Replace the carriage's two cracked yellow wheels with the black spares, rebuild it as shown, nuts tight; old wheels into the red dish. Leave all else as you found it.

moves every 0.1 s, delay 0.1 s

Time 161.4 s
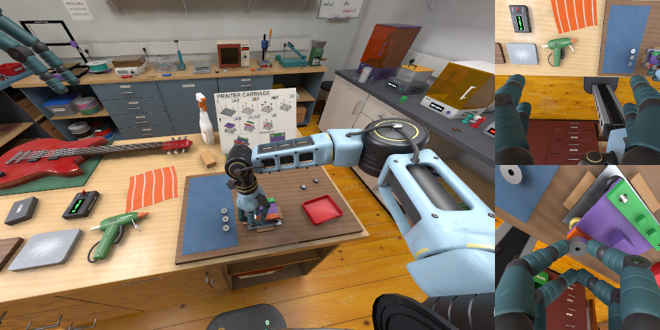C544 R510622313526596487544500590015t519485630i519516631m481505627r481493628e569550313 L409523319500600500598500519111t519566631i519434631m481434631r481566631e410500249 E490545

R501500508500424500500
R499499508500424500500e501488499
R497499507500424500500
R496498506500424500500
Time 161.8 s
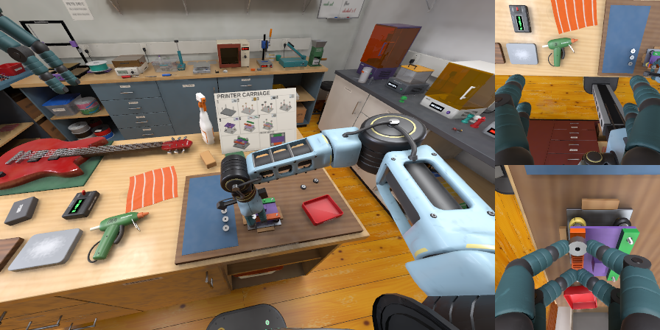C544 R510622316527596508471500596015t519485630i519516631m481505627r481493628e568548313 L409523319500600500598500519111t519566631i519434631m481434631r481566631e410500249 E490545

R494498505500425500500
R494497503501425500500
R493496501501428500500
R495492500501448500500
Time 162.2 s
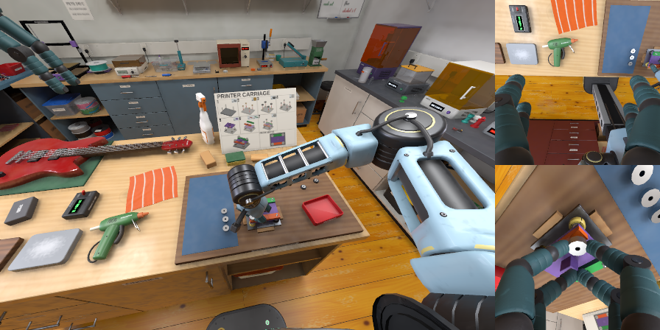C544 R507622319508596527405500530015t519485630i519516631m481505627r481493628e576543311 L409523319500600500598500519111t519566631i519434631m481434631r481566631e410500249 E490545

R497489499500475500500
R495485496500511500500
R492484492500541500500e471492505
R486487486500561499500
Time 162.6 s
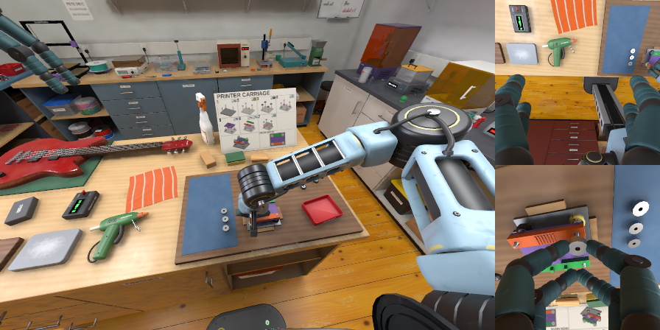C544 R505618319502596529400500508015t519485630i519516631m481505627r481493628e575541311 L409523319500600500598500519111t519566631i519434631m481434631r481566631e409500249 E490545

R481490482500571499500
R478495478500574500500
R477498477500576500500
R476504476500576500500
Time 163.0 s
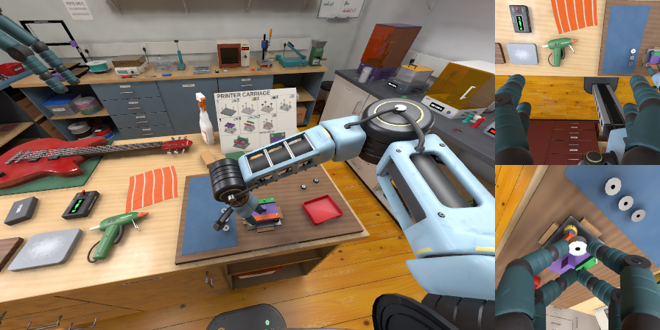C544 R501615314520596521428500569015t519485630i519516631m481505627r481493628e563541313 L409523319500600500598500519111t519566631i519434631m481434631r481566631e410500249 E490545

R476509476500576500500
R478516478500576500500
R480522481500576500500
R484527484500576500500e496521501
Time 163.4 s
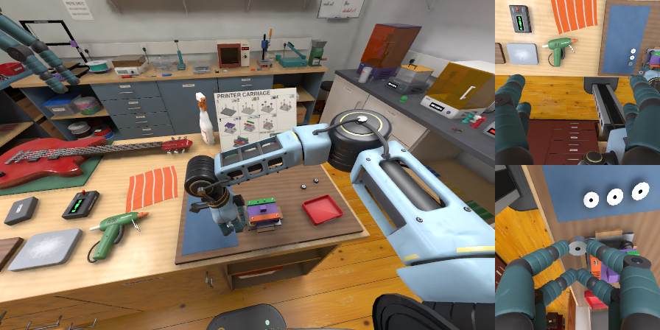C544 R493618306529596498506501600015t519485630i519516631m481505627r481493628e552547313 L409523319500600500598500519111t519566631i519434631m481434631r481566631e410500249 E490545

R487530487500576500500
R489532490500576500500
R491532493500572500500
R495527496500552500500
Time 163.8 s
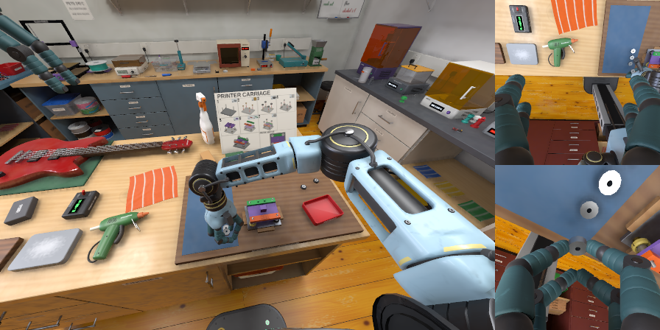C544 R488628301518596476580500560015t519485630i519516631m481505627r481493628e552554313 L409523319500600500598500519111t519566631i519434631m481434631r481566631e410499248 E490545

R498521498500530500500
hold
R501506499t499513496
hold
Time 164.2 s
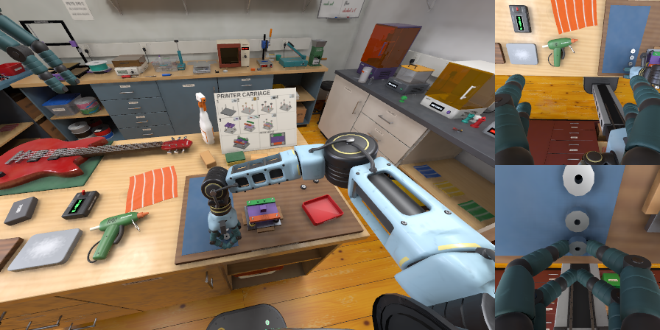C544 R486635300506595470598500518015t519485630i519516631m481505627r481493628e555559313 L409523319500600500598500519111t519566631i519434631m481434631r481566631e410499248 E490545

hold
hold
R501500499t500510496i500483493m500492496r500508496
R501498499t500503499i500494498m500497499r500503499
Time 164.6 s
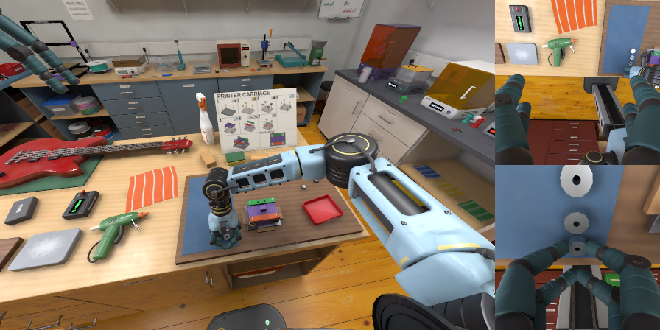C544 R486636300505595471598500518015t518485631i519516631m481505627r481493628e556559313 L409523319500600500598500519111t519566631i519434631m481434631r481566631e410500249 E490545

R501493499t500499500i500501500m500501500r500499500
R501486499t500497500i500503500m500503500r500497500
R503473501501499500500t500495500i500505500m500505500r500495500
R507461503t500491500i500509500m500514502r500488502
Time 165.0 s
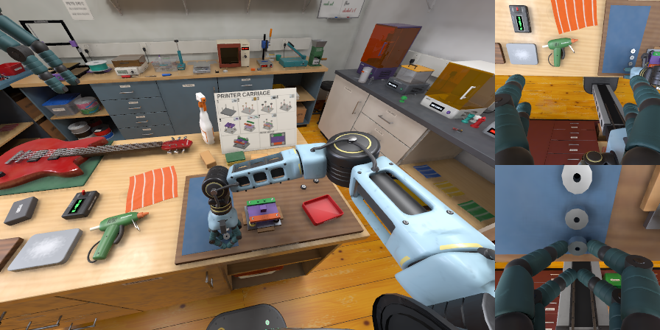C544 R486633299505595471598500518020t518482631i519518631m481507628r481491628e556558313 L409523319500600500598500519111t519566631i519434631m481434631r481566631e410500248 E490545

R517455510500498500500t500494500i500506500m500514503r500487503
R528457517m500512502r500489502
R543469528m500507501
R555483535500498500500m500504501e547487494
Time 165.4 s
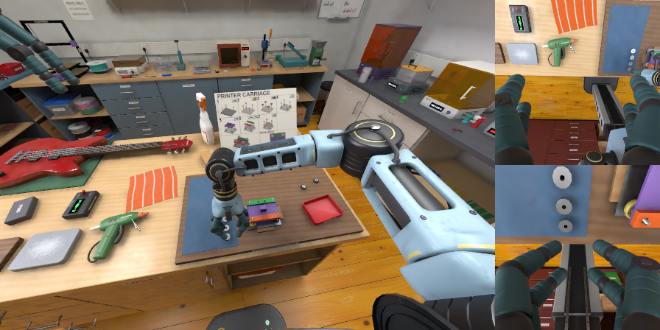C544 R493618305506596471598500520033t518475631i519525631m481522630r481478630e565550314 L409523319500600500598500519111t519566631i519434631m481434631r481566631e410500249 E490545

R560494539r500498501
R559501537
R548507530500498499500m500501500
R535513521
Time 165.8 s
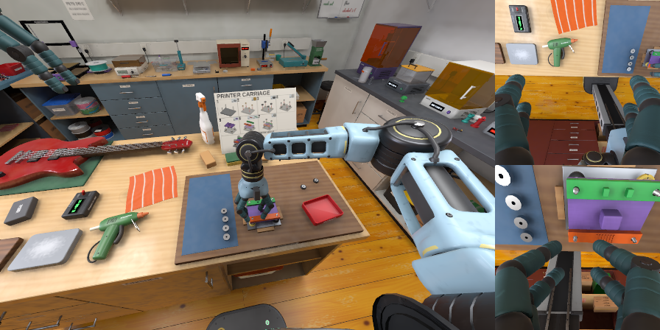C544 R509617316505596472598501521033t518475631i519525631m481524631r481476631e577549311 L409523319500600500598500519111t519566631i519434631m481434631r481566631e409500248 E490545

R520518512
R510519505
R504514501
R502507500500500500500
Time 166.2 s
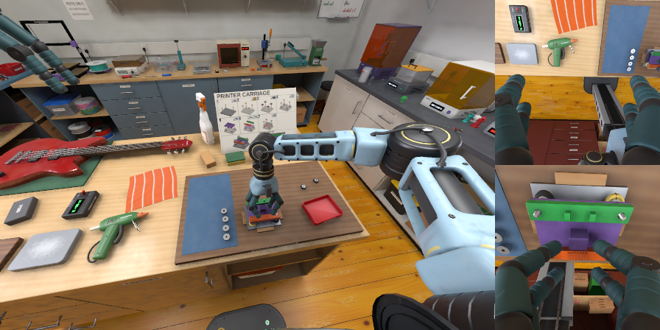C544 R516623321506596471597500522033t518475631i519525631m481524631r481476631e582551310 L409523319500600500598500519111t519566631i519434631m481434631r481566631e410500248 E490545

R501502499
hold
hold
R500501499500503500500t500511500i500489500m500490500r500506500
R500501499500505500500
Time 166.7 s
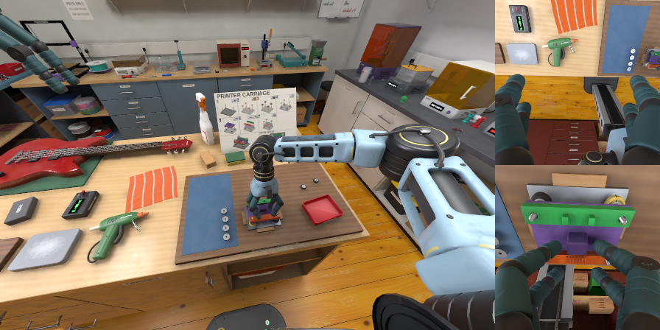C544 R516624321506596471597500522033t518475631i519525631m481524631r481476631e582552310 L409523319500600500598500519111t519566631i519434631m481434631r481566631e410500248 E490545

R500501499t500506500i500494500m500495500r500506500
Rt501500500i500499500m500496500r500506500
Rt501504499i500495498m500497499r500503499
Rt500509497i500487495m500490496r500509496
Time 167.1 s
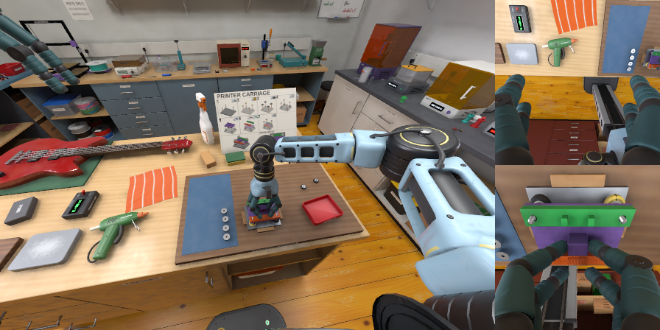C544 R516624321505596471598500518020t518483632i519518632m481516631r481482631e582552310 L409523319500600500598500519111t519566631i519434631m481434631r481566631e410500249 E490545

Rt500514495i500481492m500484493r500515493
Rt500515494i500479491m500484493r500516493
R501496499i500478491
R501493499
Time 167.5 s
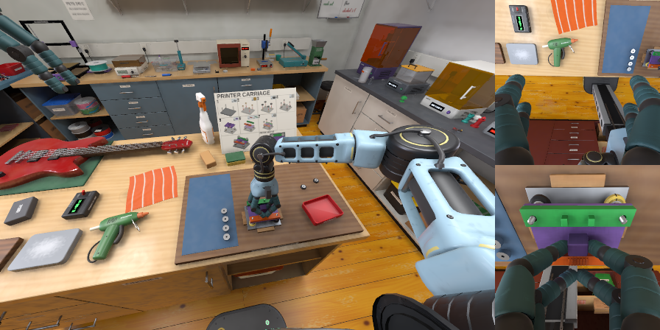C544 R516624321505596471598500518016t519485631i519517631m481505627r481493627e582552310 L409523319500600500598500519111t519566631i519434631m481434631r481566631e410500248 E490545

R501490499
R501488499
R501483499
R499478500500502500500
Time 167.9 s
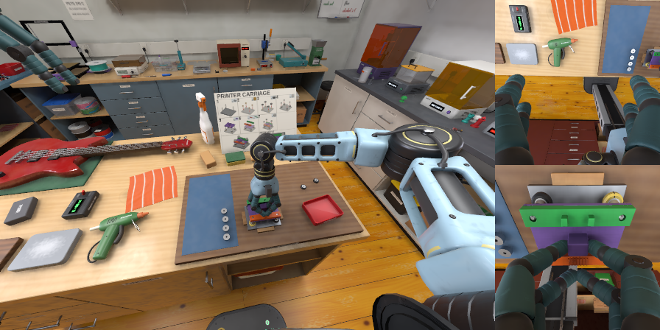C544 R516621321505596471598500518016t519485631i519517631m481505627r481493627e583550310 L409523319500600500598500519111t519566631i519434631m481434631r481566631e410499248 E490545

R492477502500508500500
R482478507500515500500
R467484514500525499500
R453490521500533499500
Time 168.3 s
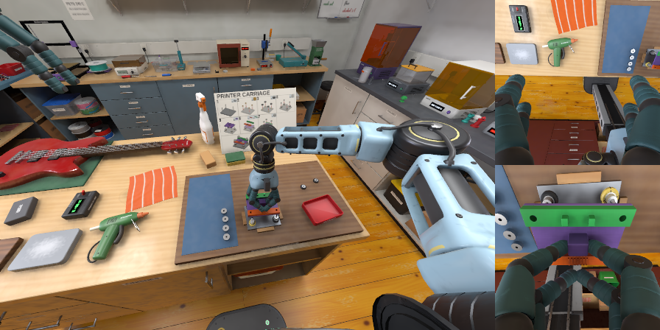C544 R512614322502596471600500508016t519485631i519517631m481505627r481493627e580548311 L409523319500600500598500519111t519566631i519434631m481434631r481566631e409500249 E490545

R442495526500539500500
R436498529501542501500
R434499531501544501500e447500506
R434499532501545501500e444501503
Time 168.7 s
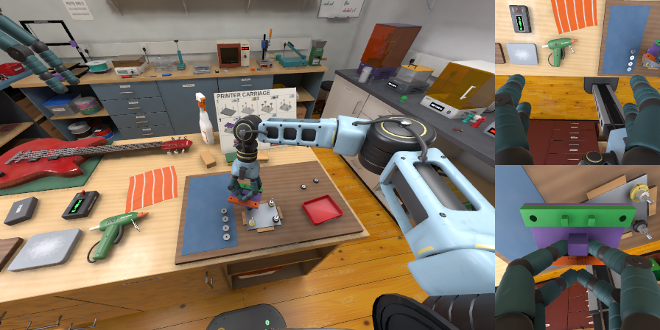C544 R494613330491595472594499465016t519485631i519517631m481505627r481493627e565549313 L409523319500600500598500519111t519566631i519434631m481434631r481566631e410499248 E490545

R435500533502546501500
R436504532502546501500
R444518529502545501500
R454533525502544501500
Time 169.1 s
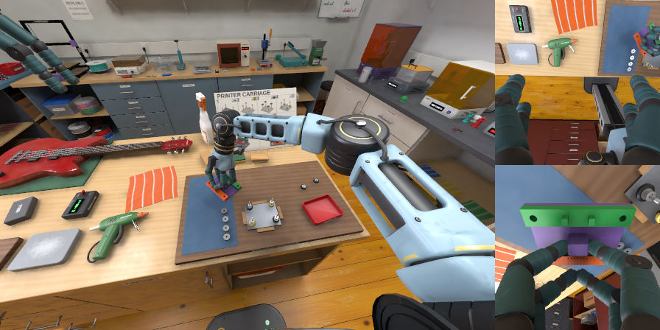C544 R472613341479596480565499424016t519485631i519517631m481505627r481493627e546550312 L409523319500600500598500519111t519566631i519434631m481434631r481566631e410499248 E490545

R470544518502541501500
R483547511502537501500i501478491
R493540506501525501500i501478491
R498529502501514501500i501478491
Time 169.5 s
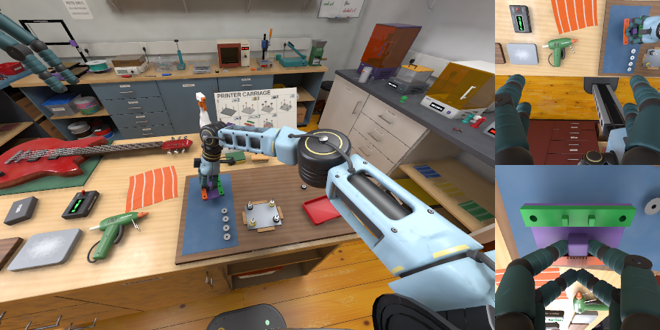C544 R461627347472596492526499403016t519485631i519517631m481505627r481493627e539557310 L409523319500600500598500519111t519566631i519434631m481434631r481566631e410499248 E490545

R500517500i501478491
R501508499501502500500i502478491
Ri502478491
Ri502478491
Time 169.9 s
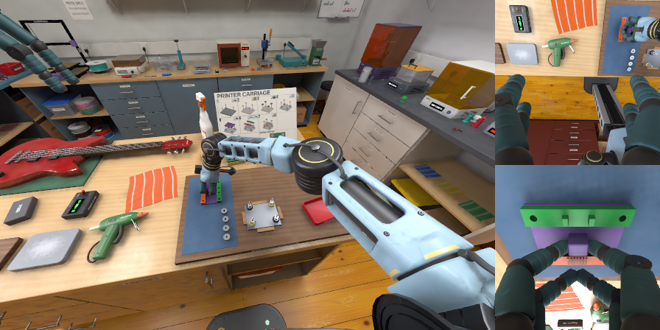C544 R461633348471596494518500402016t519485631i519517631m481505627r481493627e538560309 L409523319500600500598500519111t519566631i519434631m481434631r481566631e410499248 E490545

Ri502478491
Ri502478491
Ri502478491
R502499499i502478491
R503499499i502478491
Ri502478491
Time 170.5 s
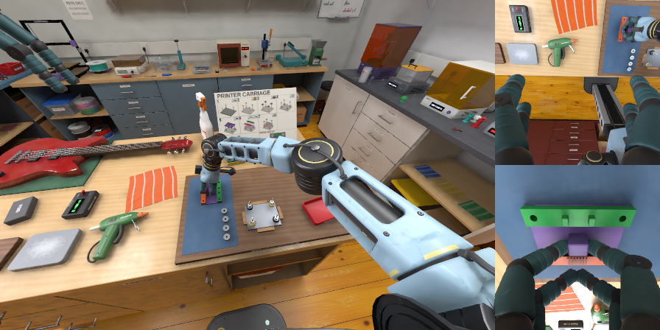C544 R461633348471596495518500402016t519485631i519517631m481505627r481493627e538560309 L409523319500600500598500519111t519566631i519434631m481434631r481566631e410499248 E490545

Ri502478491
Ri502478491
Ri502478491
Ri502478491
Ri502478491
Rt500507497i501489496m500496498r500504498
Rt500501500i500501500m500501500r500501500
R502493499t500498500i500502500m500502500r500498500
R501485499t500496500i500504500m500504500r500496500
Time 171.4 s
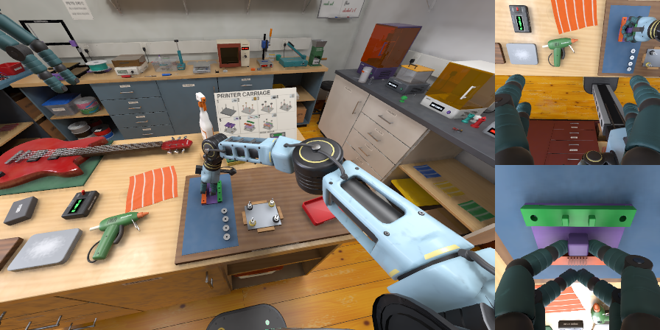C544 R461633348471596495518500402020t519483631i519519632m481507627r481492627e539559309 L409523319500600500598500519111t519566631i519434631m481434631r481566631e410499248 E490545

R503473498500505500500t500493499i500505499m500509501r500492501
R507463495500513500500t500495500m500512503r500490503
R516460489500521500500i500501500m500511503r500490503
R528466480500526500500m500508502
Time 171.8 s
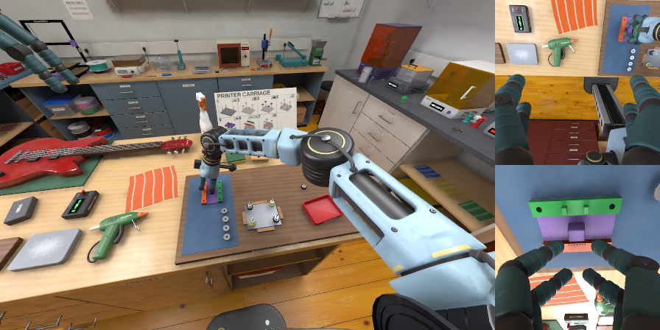C544 R463623347471596499507501400030t519477631i519523631m481517629r481483630e544552311 L409523319500600500598500519111t519566631i519434631m481434631r481566631e410499248 E490545

R541477470500531500500r500495501
R553487460499536500500m500503501r500497501
R561494453499539501500
R565498449499541501500
